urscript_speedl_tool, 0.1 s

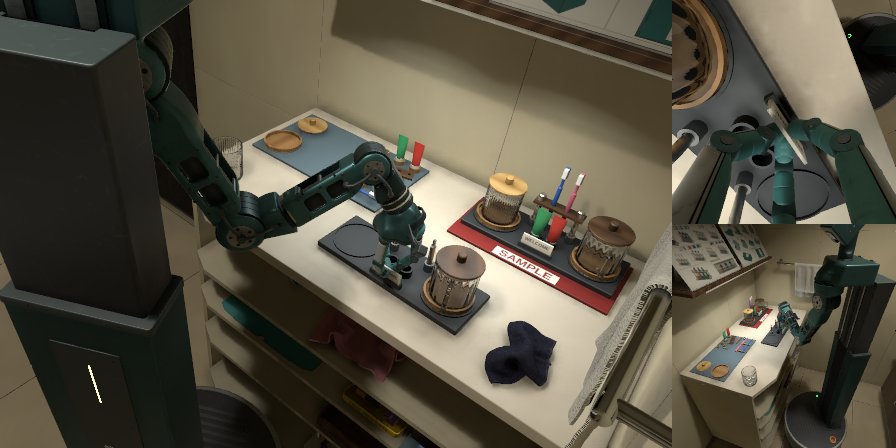R 170 773 817, -3 100 -3, -98 -2 20, 3, tips 0 -8 152, 11 7 153, -7 4 152. Base. Camera 821, 5 63 77, 100 -8 0

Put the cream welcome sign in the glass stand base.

speedl(in_tool([0.001, 0.001, -0.020, 0.00, 0.00, 0.00]), a=5)
rq_move(247)
set_thumb([0.000, -0.011, -0.001])
set_index([0.008, 0.009, 0.000])
set_middle([-0.010, 0.008, -0.001])
set_base([0.000, 0.000, 0.00])
